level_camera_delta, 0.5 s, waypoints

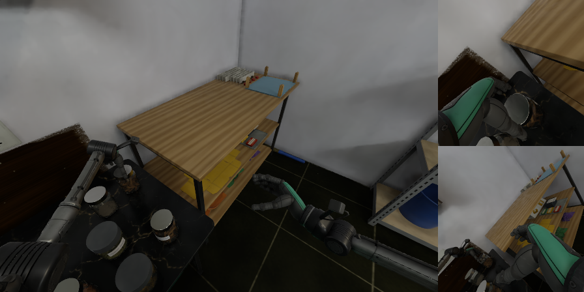R 114 438 296, -97 16 17, 17 -1 98, 91, tips 15 -6 124, 21 99 125, 4 100 125, -12 100 122, -28 99 105. L -429 555 492, 0 100 0, 62 0 -78, 96, tips 15 11 123, 21 -102 125, 4 -105 126, -13 -104 122, -27 -100 105. Base. Head 0 36. Camera 1337, 0 65 76, 100 0 0

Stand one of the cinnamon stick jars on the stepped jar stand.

R500501500500500500499t500500500i500500500m500500500r500499500l500500501 L500521500500500500500t500500500i500498500m500500500r500500500l499497498 B500500500
